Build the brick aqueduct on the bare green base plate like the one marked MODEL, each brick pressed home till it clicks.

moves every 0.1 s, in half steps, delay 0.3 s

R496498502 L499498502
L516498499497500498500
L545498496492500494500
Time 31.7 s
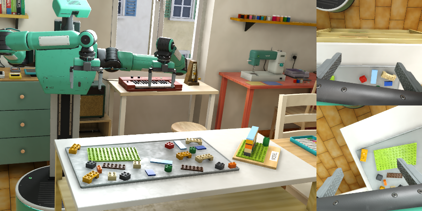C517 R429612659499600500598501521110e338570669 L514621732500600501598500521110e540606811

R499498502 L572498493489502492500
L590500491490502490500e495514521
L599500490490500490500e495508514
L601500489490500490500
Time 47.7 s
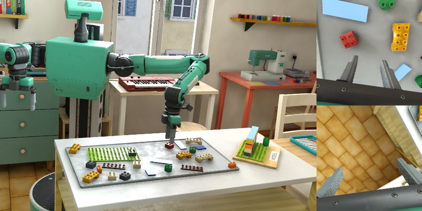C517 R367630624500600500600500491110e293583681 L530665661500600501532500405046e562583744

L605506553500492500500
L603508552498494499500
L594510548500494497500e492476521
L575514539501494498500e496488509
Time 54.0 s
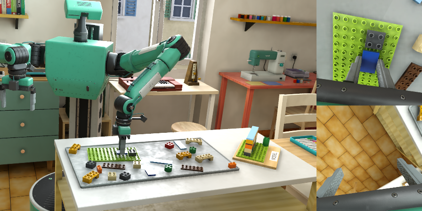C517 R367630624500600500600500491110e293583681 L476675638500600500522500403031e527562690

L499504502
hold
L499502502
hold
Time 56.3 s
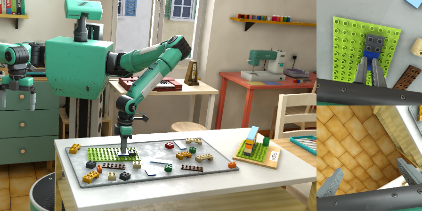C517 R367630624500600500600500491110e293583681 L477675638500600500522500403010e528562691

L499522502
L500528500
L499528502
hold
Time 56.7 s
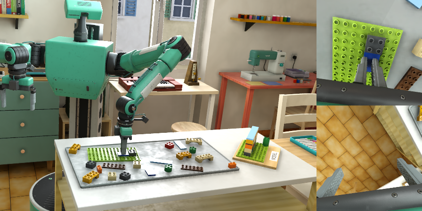C517 R367630624500600500600500491110e293583681 L477676639500600500523500403010e528563690

hold
L500508503
L502486504500498500500
L511460498500490500500
L526438492500482500536
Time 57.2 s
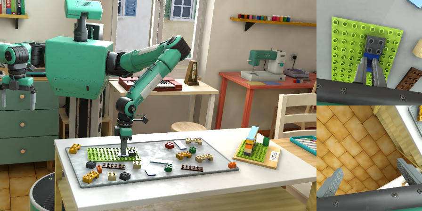C517 R367630624500600500600500491110e294583681 L477677638501600500523500403011e528563690

L554442477499478502500
L579460463500478500500
L593480454500478500500
L594492452500480500500
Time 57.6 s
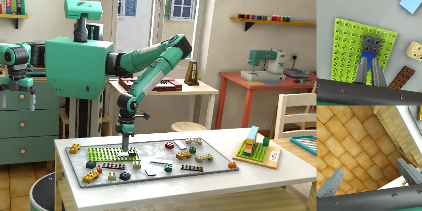C517 R367630624500600500600500490110e293583681 L481668637501600501531501405010e532560696

L597502451498478499500
L596506453498478499500
L594512455498478499500
L592516455498478499500
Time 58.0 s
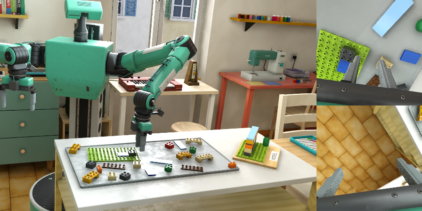C517 R367630624500600500600500491110e293583681 L500665627500600501545501411046e537564699

L580516461498478499500
L561514470498480499500
L531506485
L510500497
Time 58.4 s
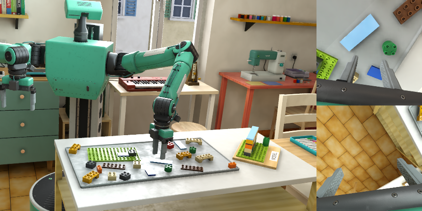C517 R367630624500600500600500491110e293583681 L520668616500600500559500419046e538571697

L499496502
L498496503501498498500
hold
L499498502500500500500
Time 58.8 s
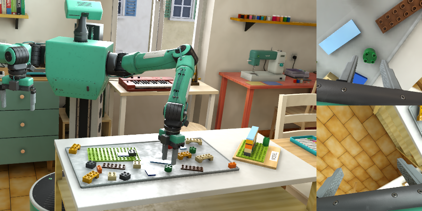C517 R367630624500600500600500491110e293583681 L526670613500600500564500424046e538572696

L499498502
hold
hold
hold
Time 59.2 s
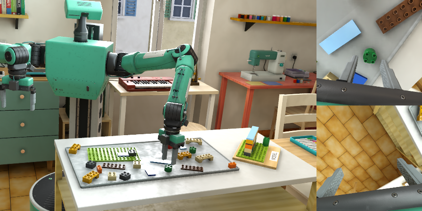C517 R367630624500600500600500491110e293583681 L526670613500600501565500424046e538572696

L499518502
L500540503
L500542503
L499528502
L499512502
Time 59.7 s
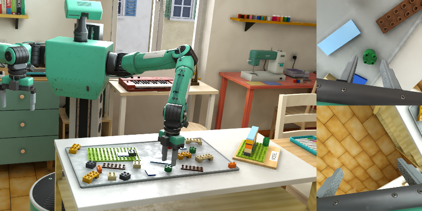C517 R367630624500600500600500491110e293583681 L526674613500600501565500424046e538574695

hold
hold
L499496502500498500460
L499496502500498500460
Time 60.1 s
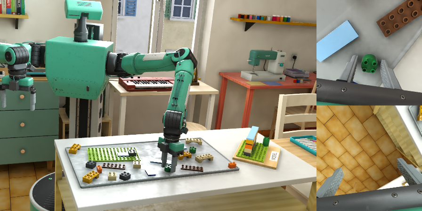C517 R367630624500600500600500491110e293583681 L527679613500600500565500424046e537576693

L496498502500500500461
L498498503
hold
hold
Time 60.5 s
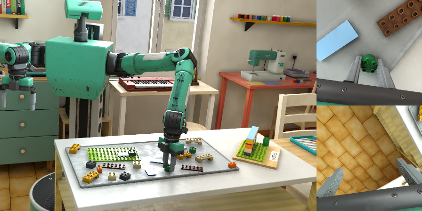C517 R367630624500600500600500491110e293583681 L526678613500600501565500424031e537576693

L499486502
L495470504e493484500
L472444512498506499500
L445426522500512500500
L422430530500514500500
L408448535500514500500
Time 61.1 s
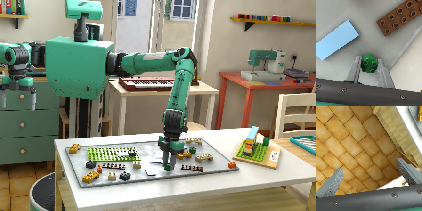C517 R367630624500600500600500491110e293583681 L526675613500600500565500424031e537572695

L400466539501516498500
L396472541502516501500
L396480541502514501500
L394482542500514500500
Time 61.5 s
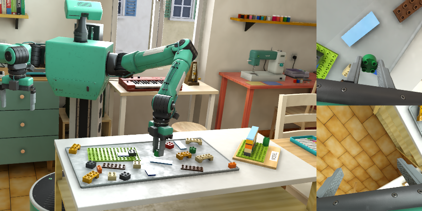C517 R367630624500600500600500491110e293583681 L509662620501600500557499418031e536563698

L394488542500516500500
L392492540502516501500
L392498540502514501500
L395502540500514500500e457490464
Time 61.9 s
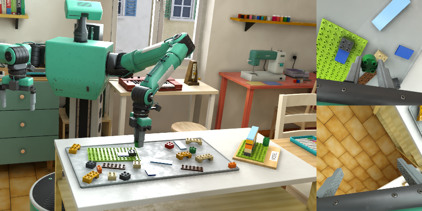C517 R367630624500600500600500491110e293583681 L488659628501600500548499412031e530557696

L395506540499516502500e459502461
L396514541500514503500e464516457
L397524539502514501500e462528450
L403534539500514500500e450526446
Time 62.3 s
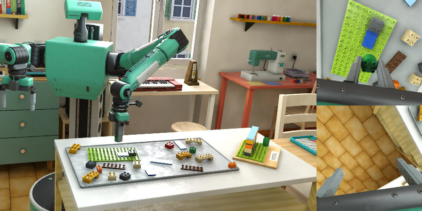C517 R367630624500600500600500491110e293583681 L466659636501600500538500407031e522554690

L423546531499516502500e452530450
L448554521499514502500e470546456
L475546511e488548469
L492530504
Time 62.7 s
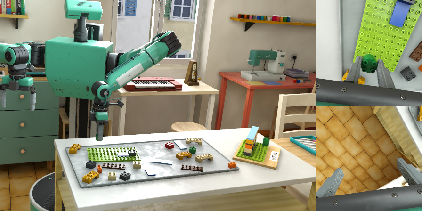C517 R367630624500600500600500491110e293583681 L445665644501600500528500404031e512559680

L500512503
L500502503500502500500
hold
hold
